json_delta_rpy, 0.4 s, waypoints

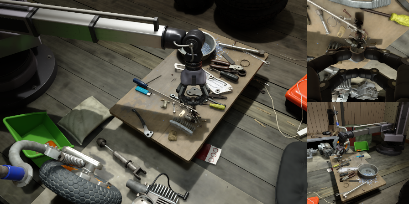R 735 686 84, 31 -16 -94, 44 90 0, 19, tips 18 -17 132, 18 18 131, -18 6 131, -18 -5 131. Camera 1398 327 1033, -60 18 -78, 39 92 -8

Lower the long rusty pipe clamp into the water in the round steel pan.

{"arm": {"position": {"x": -74.9, "y": 53.9, "z": -1.3}, "rotation": {"roll": 0.8, "pitch": 0.7, "yaw": 26.4}, "grip": 0.03, "thumb": {"thumb_x": 0.0, "thumb_y": 8.7, "thumb_z": -4.6}, "index": {"index_x": 0.0, "index_y": -13.1, "index_z": -7.1}, "middle": {"middle_x": 0.0, "middle_y": -10.5, "middle_z": -6.9}, "ring": {"ring_x": 0.0, "ring_y": 11.7, "ring_z": -7.2}}}
